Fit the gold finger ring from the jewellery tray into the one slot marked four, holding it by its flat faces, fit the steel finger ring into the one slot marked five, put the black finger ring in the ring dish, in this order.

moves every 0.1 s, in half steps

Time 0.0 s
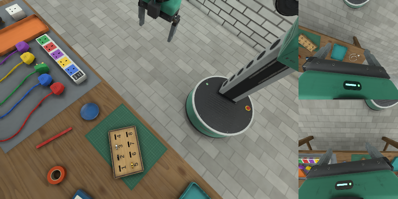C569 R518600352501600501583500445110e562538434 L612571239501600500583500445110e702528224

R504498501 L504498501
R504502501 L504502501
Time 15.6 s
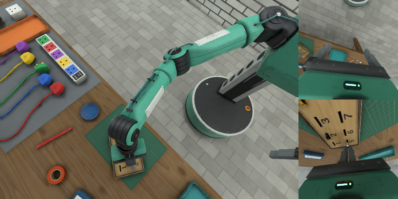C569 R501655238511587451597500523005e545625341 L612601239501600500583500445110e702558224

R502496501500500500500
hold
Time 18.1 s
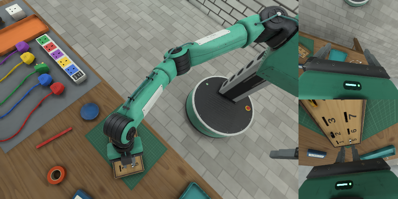C569 R496652240511587452597500523022e544622340 L612601239501600500583500445110e702558224

R446498531
R457508524
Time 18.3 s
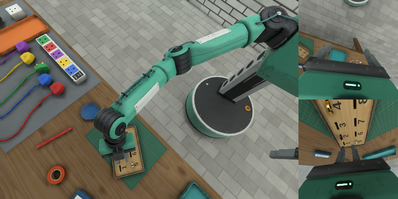C569 R490652243511587452597500523022e544620339 L612601239501600500583500445110e702558224

R474510515
R491504508500502500500
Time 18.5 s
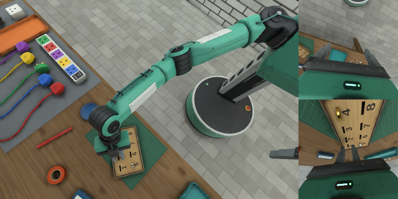C569 R486653245511587452597500523022e545619338 L612601239501600500583500445110e702558224

hold
hold
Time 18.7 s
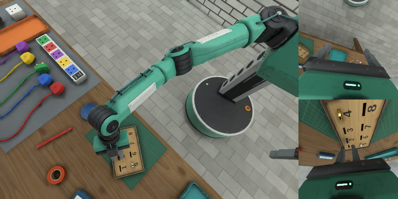C569 R486654245511587452597500522022e545619338 L612601239501600500583500445110e702558224

R503514503
R503528503
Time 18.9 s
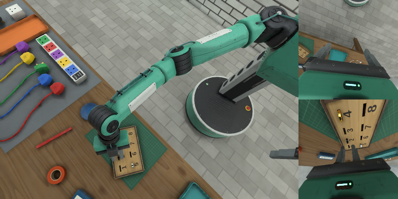C569 R486655245511587452597500522022e545619338 L612601239501600500583500445110e702558224

R504526501
R504512501
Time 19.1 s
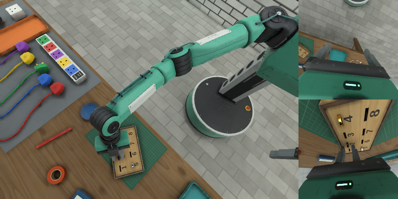C569 R486658245511587452597500522022e545621338 L611601239501600500583500445110e702558224

R504504501
hold
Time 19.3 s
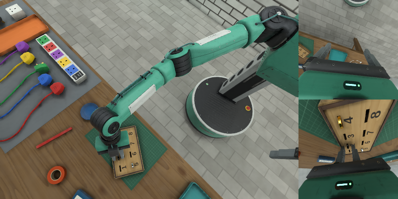C569 R486659245511587452597500522022e545621338 L612601239501600500583500445110e702558224

hold
R504496501500500500478
